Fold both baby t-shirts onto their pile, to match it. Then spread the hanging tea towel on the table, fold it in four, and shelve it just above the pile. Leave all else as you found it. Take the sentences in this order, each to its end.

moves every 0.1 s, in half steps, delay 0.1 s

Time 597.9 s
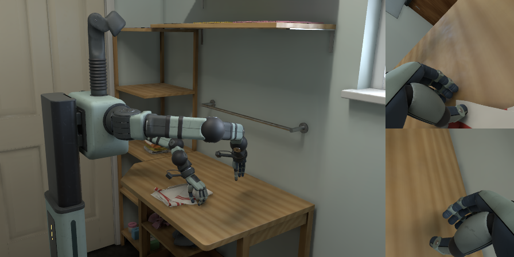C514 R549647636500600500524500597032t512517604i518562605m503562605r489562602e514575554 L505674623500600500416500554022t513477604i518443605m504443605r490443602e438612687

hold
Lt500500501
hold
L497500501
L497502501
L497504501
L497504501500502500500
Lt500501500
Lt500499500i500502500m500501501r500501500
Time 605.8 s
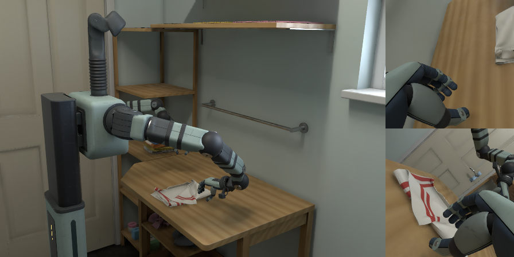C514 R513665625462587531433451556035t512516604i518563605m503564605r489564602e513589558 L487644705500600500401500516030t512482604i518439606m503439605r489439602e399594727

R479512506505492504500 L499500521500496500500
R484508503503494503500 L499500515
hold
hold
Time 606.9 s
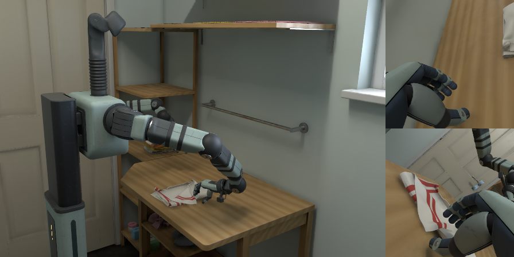C514 R509668626457585531431447550035t512516604i518563605m503564605r489564602e513592562 L487644709500600500401500514032t512483604i518438606m503439605r489438602e398593728

R510488489497506497500 L497498484
R515484486495508496500 L498498480
R517482487496508494500 L500498477
R520480486494508494500 L500500475502498501500
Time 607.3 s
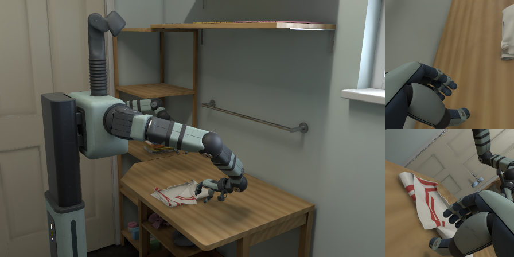C514 R511666624460586531432449553035t512516604i518563605m503564605r489564602e513589559 L487644707500600500401500513032t512483604i518438606m503439605r489438602e398593727

R520480486494510494500 L499500472i500501500r500501500
R524478487494512494500 L500500468500498500500
R525478488494512494500 L501500466
R527480490494512492500 L500500462e518512491
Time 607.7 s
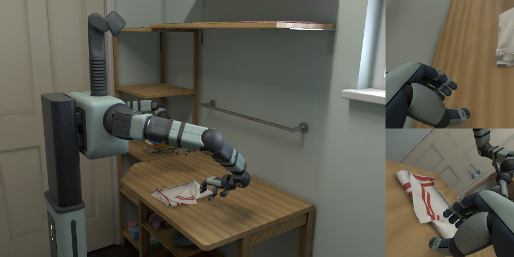C514 R516662621466589530434455560035t512516604i518563605m503564605r489564602e513585554 L488644701500600500401500512032t512483604i518439606m503439605r489438602e400594727

R529480491492514491500 L503502461500498500500t501499500i500501500e520514490
R530480491490520492500 L504502457m500501500e525508489
R537478491489526494500 L504502453500498500500e527508488
R540478495487528494500 L506502447500496500500e533510484
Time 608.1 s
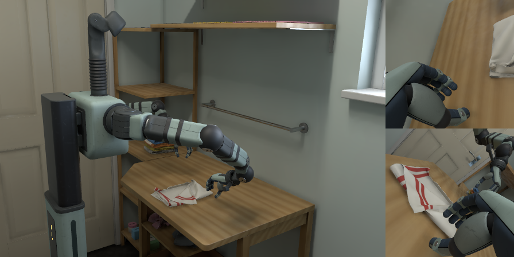C514 R523658619474593528439462570035t512516604i518563605m503564605r489564602e512581550 L489645693500600500401500510031t513482604i518440606m503439605r489439602e404596725

R542480495487528494500m500499500r500499500e495494484 L507506441500494500500e539512479
R545480498487530494500e496496486 L509506436500494500500i500499500e546510476
R547482499486530493500e497494490 L511508430500494500500e550512471
R546480501486530491500 L515510425501494498500e557510463
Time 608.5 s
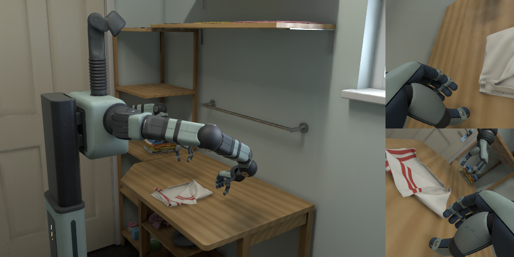C514 R533654618484596524455471584035t512516604i518563605m503563605r489564602e511579545 L491646680499600500400499507030t513482604i518440606m503440605r489439602e412598721

R546480503486530491500 L516512423500494500500e559512457
R540482505486530493500t500501500i500499500 L517512419500494500500e564496456
R535486510487530494500 L517514419500494500500e565488452
R528488512487530494500t501504500i500498500m500499500 L518514422501492498500e566478451
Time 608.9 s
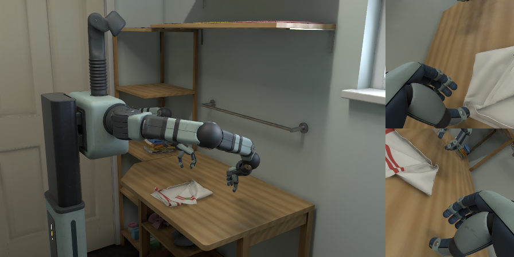C514 R543651618493598516474482595035t512516604i518563605m503563605r489563602e511577544 L494649664499600500400499502030t513482604i518439606m503440605r489439602e425599713

R521488512487528494500t501500500i500499500 L515516425501492498500
R517488512491522495500 L513516431500494500500
R514490515494518498500t500499500i500501500 L512518434500494500500
R514492515496516499500 L511516443
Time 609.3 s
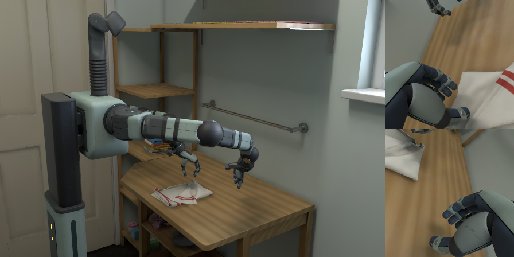C514 R549649620499600509493491599032t513517604i518562605m503562605r489563602e511575544 L498653648500600500400500497030t513482604i518439606m503440605r489439602e437597701

R513494513496516499500r500499500 L509516450500496500500
R511494510494516500500 L506516458500496500500
R509494510494514500500 L505516461500496500500e514516465
R509494510496514499500i500499500 L505516466501496498500
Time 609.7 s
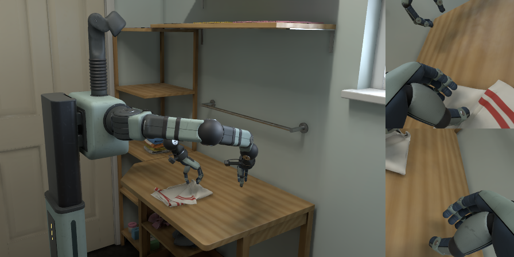C514 R553648623500600506505494600033t513517604i518562605m503562605r489563602e512575547 L501657636499600500400499494030t513482604i518439606m503440605r489439602e443598691

R508494507496514499500 L504518470
R506496506496512499500 L503518473500498500500
R504496506496512499500t500501500 L502518475500496500500
R504496506497510501500 L501516477
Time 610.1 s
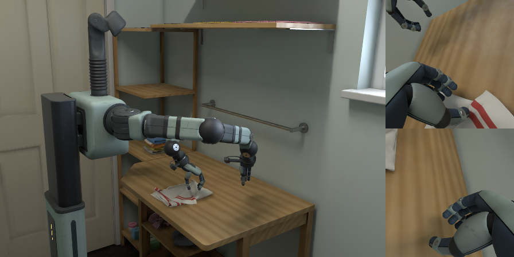C514 R555647624500600503514497599032t513517604i518562605m503562605r489562602e512574549 L503661630499600501400499491030t513482604i518439606m503440605r489439602e445601684

R502496505497510501500 L500514481
R501496504496510499500 L501512485500498500500
R501498504496508499500 L499512489
R499498502 L498506493
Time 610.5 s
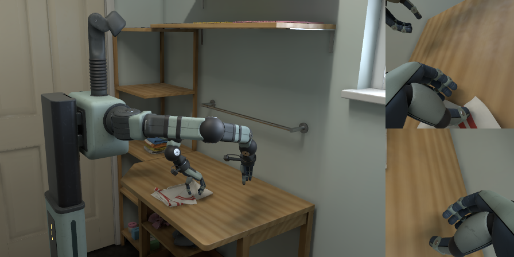C514 R556647625500600500522500598032t513517604i518562605m503562605r489562602e513574550 L503664626499600501401499489030t513482604i518439606m503440605r489439602e447602680

hold
hold
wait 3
R496496501
hold
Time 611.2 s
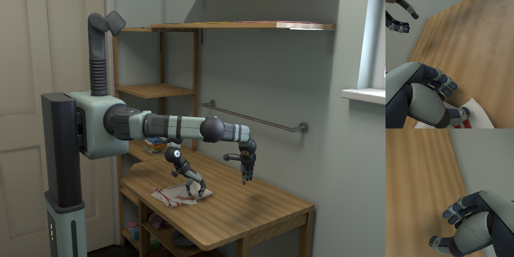C514 R556647626500600500524501597032t513517604i518562605m503562605r489562602e513574550 L504665625499600501401499489030t513482604i518439606m503440605r489439602e447603679

hold
hold
L497502501
L497506501
L496510501498500499500
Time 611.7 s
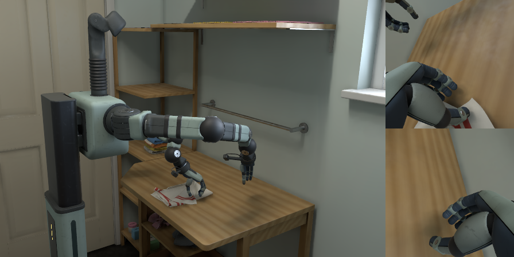C514 R556646626500600500524500597032t513517604i518562605m503562605r489562602e513573550 L504665625499600501401499489030t513482604i518439606m503440605r489439602e447603679

L496510501
L496510499
L496510499501500498500
R496498501 L496510499
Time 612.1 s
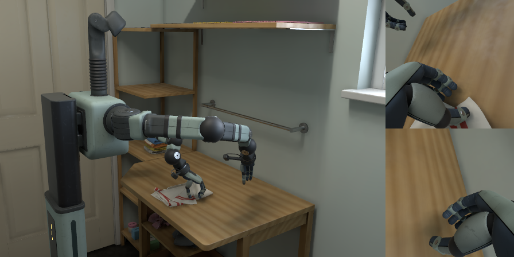C514 R556646626500600500524501597032t513517604i518562605m503562605r489562602e513573550 L503668625500600500401500489030t513482604i518439606m503440605r489439602e446604680

L496510501
R497498501 L497510501
L497510501
L498510499
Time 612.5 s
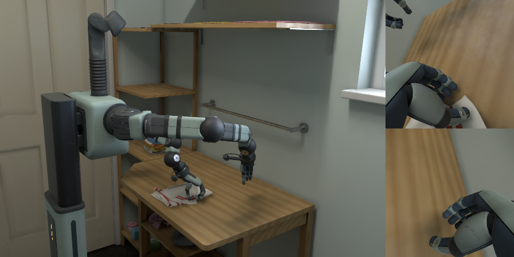C514 R556646626500600500524500597032t513517604i518562605m503562605r489562602e513573550 L503670625500600500401500489030t513482604i518439606m503440605r489439602e446604680

L498508499e496510501
L496508499e496510501
L496510501
L497510501
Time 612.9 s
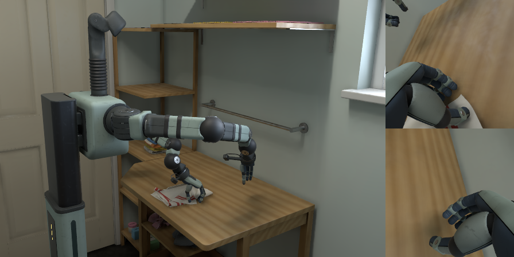C514 R556646626500600500524500597032t513517604i518562605m503562605r489562602e513573550 L503673624500600500401500489030t513482604i518439606m503440605r489439602e445606679

L497508501
L497498501
hold
hold
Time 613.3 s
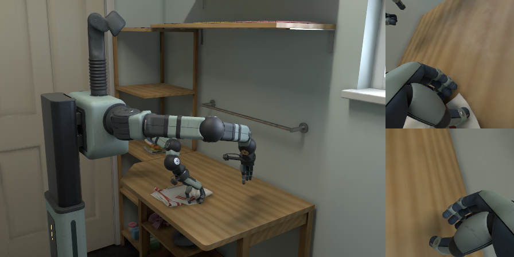C514 R556646626500600500524500597032t513517604i518562605m503562605r489562602e513573550 L503674625500600500401500489030t513482604i518439606m503440605r489439602e445606679

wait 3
Lt499500500
L498500499
L498502499
Lt500501500
L496504501
hold
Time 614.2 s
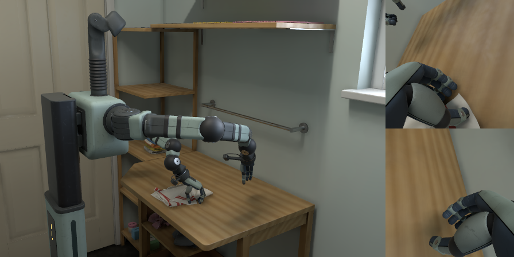C514 R556646626500600500524500597032t513517604i518562605m503562605r489562602e513573550 L503674624500600500401500489030t512482604i518439606m503440605r489439602e445606679

Lt500500501
Li500501500
Lt501501501
Lt501499500i500502500r500503500
Li500501500r501500500
L496502501t501499500m500501500r500503500
Lt501493499i500503499r500505500
Lt500498500i500502500r500501500
L497504501t501496500i500502500m500501500r500502500
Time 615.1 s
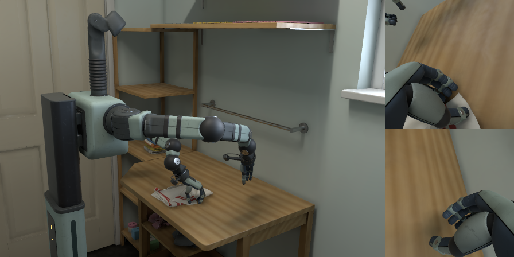C514 R556647626500600500524501597032t513517604i518562605m503562605r489562602e513574550 L503674624500600500401500489028t512481605i518441605m503440605r490442602e445606679

Lt501490497i500506499m500503499r500503500
Lt500499500i500501500m500501500r500501500
L497502501t501493498i500504499m500502499r500503500
Lt501489497i500506498m500503499r500503500
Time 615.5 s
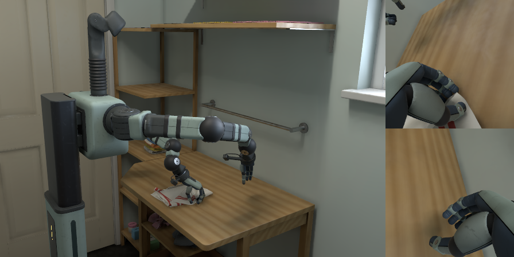C514 R556646626500600500524500597032t513517604i518562605m503562605r489562602e513574550 L503674624500600500401500489018t513474603i518446605m503442605r490445602e445606679

L496502501t502483494i499509497m500505498
L496502501t501486495m500505499
Lt501494498i500504499r500502500
L497502501t500500501i500501501m500501501r500502500
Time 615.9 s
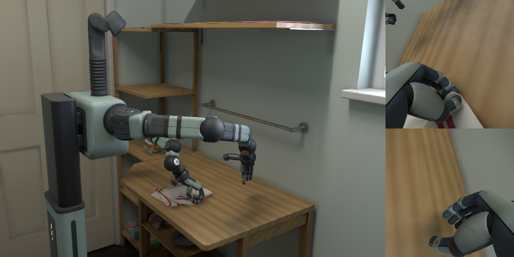C514 R556646626500600500524501597032t513517604i518562605m503562605r489562602e513573550 L503674624500600500401500489002t514463600i517451603m503447603r490448602e445606679

Lt500502502i500500501r500503500
Lt500504502i500499501m500499501
Lt500504502r500503500
L497504501t500505502i500498501m500499501
Lr500501500
Lt499508503i500495502m500498502r500496500
L496504501t499506502m500498501r500497500
L496504501t499507502
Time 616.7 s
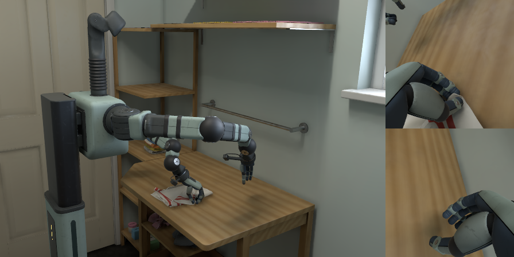C514 R556646626500600500524500597032t513517604i518562605m503562605r489562602e513573550 L503674624501600500401501489004t513466602i517452604m504448604r490452602e445606679

L496504501t500505502i500499501m500502501
Lt500498500i500501500m500501500r500504500
L496502501t501491497i500505498m500503499
Lt501488496i500507498m500504499r500504500
Lt502486494i500508497m500504498
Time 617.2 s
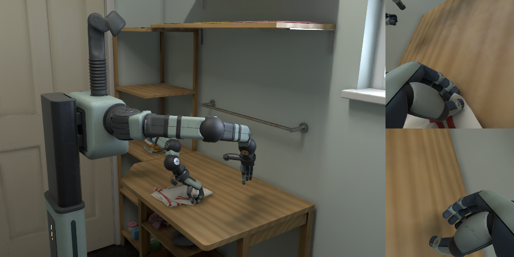C514 R556646626500600500524501597032t513517604i518562605m503562605r489562602e513574550 L503674624500600500401500489004t513467603i517451604m504448605r490451602e445606679

L496502501t502487495m500504499
Li500508497r500501500
Lt502489496i500507498
Lt502487494i499509497m500503499r500502500
Lt502486494i499510497
Lm500503499
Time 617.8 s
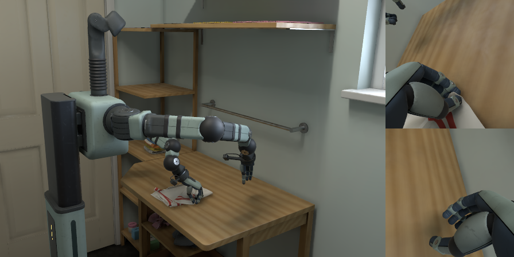C514 R556646626500600500524500597032t513517604i518562605m503562605r489562602e513573550 L503674625501600500401501489000t513463602i518452604m503453604r490454602e445606680

hold
Lt502485493i499511496m500503499r500501500
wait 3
Lr500501500
hold
hold
L497496501500500500500
L495492502500502500500
L496484501
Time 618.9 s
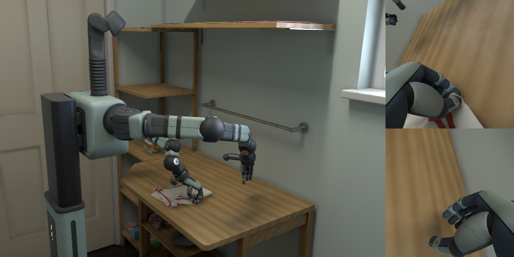C514 R556646626500600500524500597032t513517604i518562605m503562605r489562602e513574550 L503674624501600500401501489000t512463602i517452605m503453604r489456602e445606680

L496480501499504497500
L495478502
L492478504501504498500m501503499
L491474501501504498500
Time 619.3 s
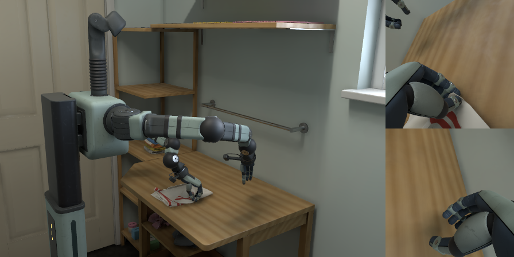C514 R556646626500600500524501597032t513517604i518562605m503562605r489562602e513573550 L502671625502600499400502491000t512463602i517452605m503453604r489456602e445605681

L490474503501504498500
L488474504501508496500
L485472506499512496500
L481470506500516494500
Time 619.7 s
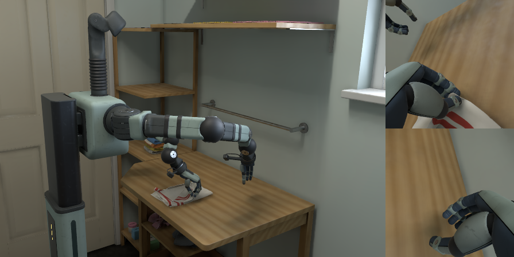C514 R556646626500600500524500597032t513517604i518562605m503562605r489562602e513573550 L501665625503600500400503495000t512463602i517452605m504453604r489456602e445602684

L474468508500518494500e487490538
L470468509498518493500
L467472510499520491500
L466478512499522491500
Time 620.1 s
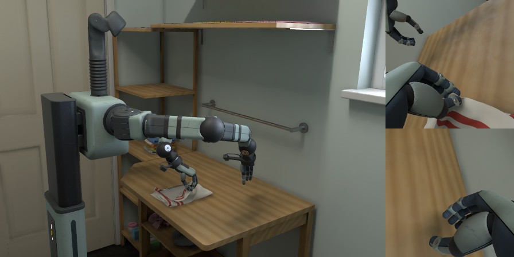C514 R556647626500600500524501597032t513517604i518562605m503562605r489562602e513574550 L497660627507600499400507506000t512463602i517452605m504453604r489456602e442600692

L464482513499522491500
L462486512497522490500
L459486514495524490500
L459488514495524490500
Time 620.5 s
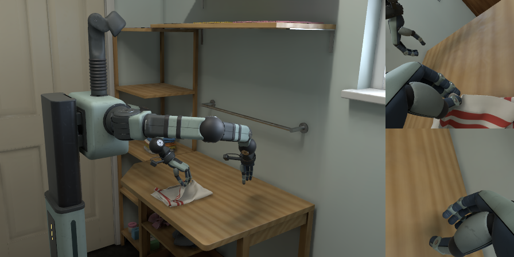C514 R556646626500600500524500597032t513517604i518562605m503562605r489562602e513574550 L490655629515599496404515523000t512463602i517452605m504453604r489456602e437596702

L459490515496524488500
L461494514496522488500
L463498515495522490500
L465502516493522489500
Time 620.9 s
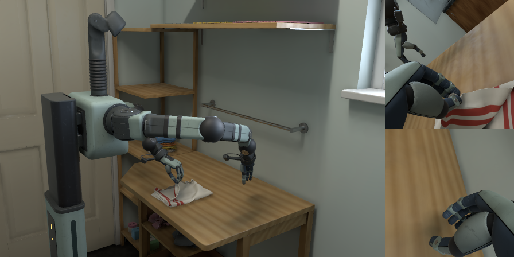C514 R556646626500600500524500597032t513517604i518562605m503562605r489562602e513574550 L482653632522597490411524539000t513462602i517452605m504453604r489456602e426595713

L465504516492520487500
L468508514492520487500e431528527
L470510513491518489500e440522522
L473512512491516489500t502485493
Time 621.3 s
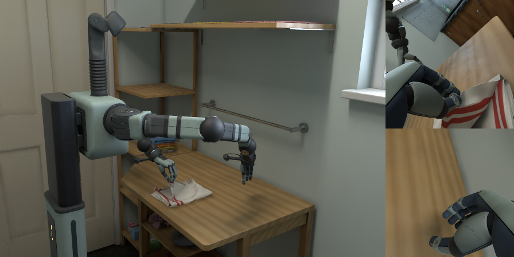C514 R556646626500600500524500597032t513517604i518562605m503562605r489562602e513574550 L476654635527595483419532549000t513462602i517452605m504453604r489456602e413599721

L475512512493516489500
L477514511494514492500
L482510511494512492500
L487506506
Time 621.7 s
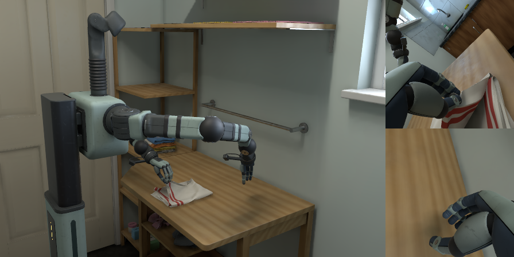C514 R556646626500600500524501597032t513517604i518562605m503562605r489562602e513574550 L471657638532591474429542557000t513462602i517452605m504453604r489456602e403601724

Li500512495
hold
hold
hold
hold
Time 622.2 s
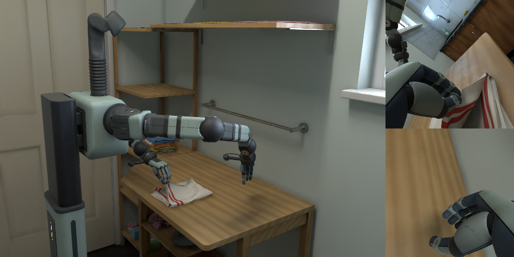C514 R556646626500600500524501597032t513517604i518562605m503562605r489562602e513574550 L469658638533590471431544558000t513462602i517452605m504453604r489456602e401602724

L496500499
L494502500499502497500
L490506503497504497500
L490508505497504497500
L490508505497504497500
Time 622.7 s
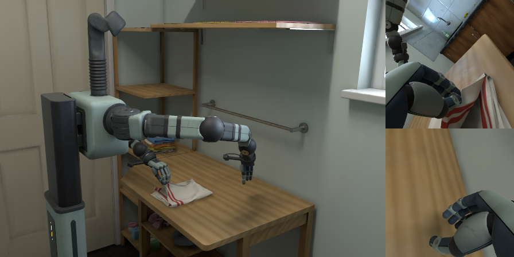C514 R556646626500600500524501597032t513517604i518562605m503562605r489562602e513574550 L468658638534589469433546559000t513462602i517452605m504453604r489456602e400602724

L488508504497504497500
L488508504498502495500
L490506503496502494500
L490506503495504496500
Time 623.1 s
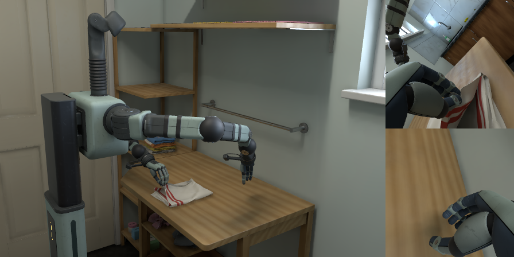C514 R556646626500600500524501597032t513517604i518562605m503562605r489562602e513574550 L466660639536587467436549559000t513462602i517452605m504453604r489456602e397603724

L490508505497504497500
L490508505497504497500
L490508505497504497500
L490506505497502497500
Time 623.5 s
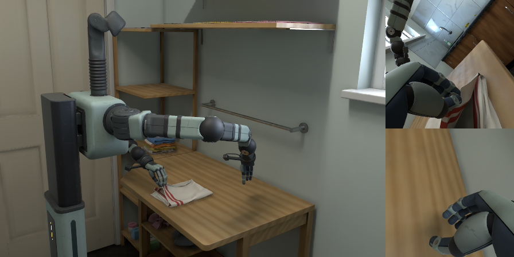C514 R556646626500600500524501597032t513517604i518562605m503562605r489562602e513574550 L465662640537585463439552560000t513462602i517452605m504453604r489456602e395604725

L490508505498502495500
L490508503496504494500
L490508505
L490506505497502497500
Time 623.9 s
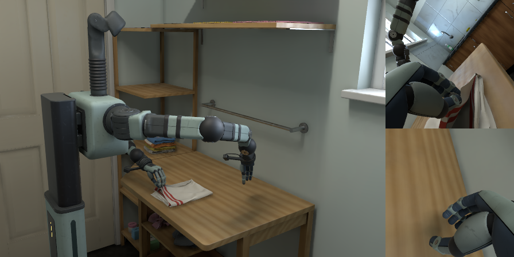C514 R556646626500600500524501597032t513517604i518562605m503562605r489562602e513574550 L463663641539583460442555560000t513462602i517452605m504453604r489456602e393605725

L492508506497502497500
L492508506497502497500
L490508505497502497500
L490508503497502497500
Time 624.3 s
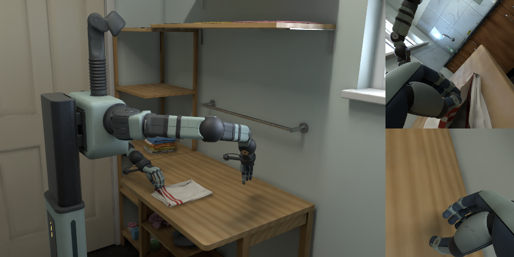C514 R556646626500600500524501597032t513517604i518562605m503562605r489562602e513574550 L462665642540582458444558559000t513462602i517452605m504453604r489456602e391606725

L490508503497502497500
L492506506497502497500
L492506506497502497500
L492508506497502497500
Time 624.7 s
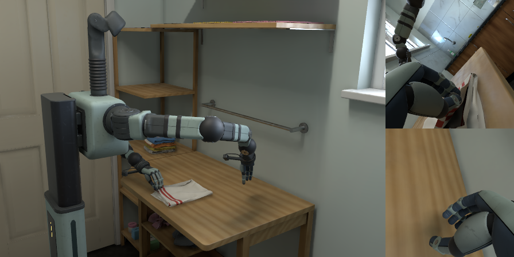C514 R556646626500600500524501597032t513517604i518562605m503562605r489562602e513574550 L460667643541580456446560559000t513462602i517452605m504453604r489456602e390606724

L490508505497502497500
L492508506497500497500
hold
hold
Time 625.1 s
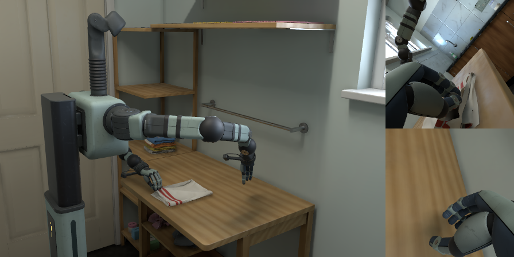C514 R556646626500600500524501597032t513517604i518562605m503562605r489562602e513574550 L459669644542578454448563558000t513462602i517452605m504453604r489456602e388607724

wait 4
L499500497
hold
hold
hold
L497498501503502503500t501487495i500511496
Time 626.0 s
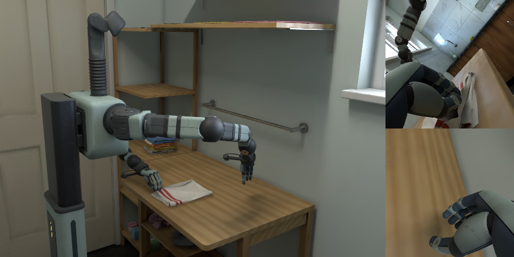C514 R556646626500600500524501597032t513517604i518562605m503562605r489562602e513574550 L459669644542578454448563558000t513462602i517452605m504453604r489456602e389608724

L495496502505502504500t500496498i500506498m500501500r500497500
L497494503507500504500t500507502i500499500m499497501r500493500
L495496502506500506500t499509502m499498501r500494500
L495496502506500506500t499513502i500495500m499494501r500493500
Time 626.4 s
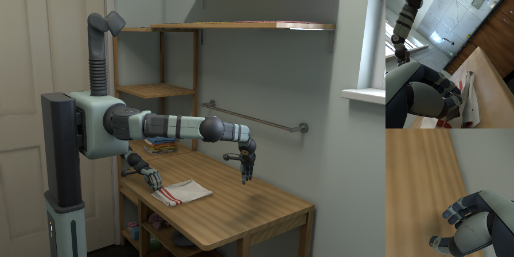C514 R556646626500600499524501597032t513517604i518562605m503562605r489562602e513574550 L459668644539581456446559560000t513465603i518451605m504452605r489452602e389606725

L497498503508500507500t499507501i500498500m500498500r500498500
L497498503509500510500t500506500i500496500m500496500r500496500
L497498503511500510500t500501500i500499500m500499500r500499500e505488504
L495498502513500511500t500503500i500496500m500496500r500496500
